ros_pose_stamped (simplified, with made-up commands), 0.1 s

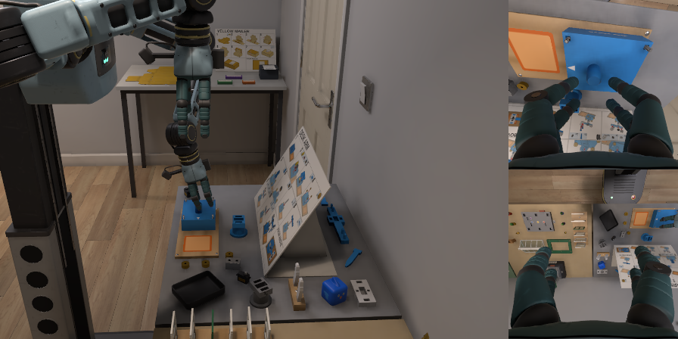R 343 -337 1291, 0 0 -100, 0 100 0, 112, tips 19 -66 131, 19 66 131, -19 66 131, -19 -66 131. L 336 79 890, 25 2 -97, -9 100 0, 40, tips 19 28 131, 19 -28 131, -19 -28 131, -19 28 131. Base. Camera 388 -1146 1572, 7 90 -43, 100 -7 2
right_pose: {position: {x: 0.3429, y: -0.3371, z: 1.2915}, orientation: {x: 0.001, y: -1.000, z: -0.001, w: 0.001}}
right_gripper: {position: 0.1117}
right_thumb: {thumb_x: 0.0186, thumb_y: -0.0659, thumb_z: 0.1312}
right_index: {index_x: 0.0186, index_y: 0.0657, index_z: 0.1312}
right_middle: {middle_x: -0.0186, middle_y: 0.0657, middle_z: 0.1312}
right_ring: {ring_x: -0.0186, ring_y: -0.0657, ring_z: 0.1312}
left_pose: {position: {x: 0.3358, y: 0.0788, z: 0.8899}, orientation: {x: -0.045, y: 0.991, z: 0.007, w: 0.129}}
left_gripper: {position: 0.0399}
left_thumb: {thumb_x: 0.0186, thumb_y: 0.0283, thumb_z: 0.1310}
left_index: {index_x: 0.0186, index_y: -0.0278, index_z: 0.1311}
left_middle: {middle_x: -0.0186, middle_y: -0.0280, middle_z: 0.1312}
left_ring: {ring_x: -0.0186, ring_y: 0.0278, ring_z: 0.1311}
base: {forward: 0.0000, left: 0.0000, turn_left: 0.000}

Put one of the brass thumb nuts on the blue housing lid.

right_pose: {position: {x: 0.3428, y: -0.3373, z: 1.2915}, orientation: {x: 0.001, y: -1.000, z: -0.001, w: 0.001}}
left_pose: {position: {x: 0.3344, y: 0.0641, z: 0.9105}, orientation: {x: -0.262, y: 0.956, z: 0.037, w: 0.129}}
left_gripper: {position: 0.0425}
left_thumb: {thumb_x: 0.0186, thumb_y: 0.0293, thumb_z: 0.1310}
left_index: {index_x: 0.0186, index_y: -0.0295, index_z: 0.1310}
left_middle: {middle_x: -0.0186, middle_y: -0.0297, middle_z: 0.1311}
left_ring: {ring_x: -0.0186, ring_y: 0.0296, ring_z: 0.1310}
base: {forward: -0.0001, left: 0.0000, turn_left: 0.000}
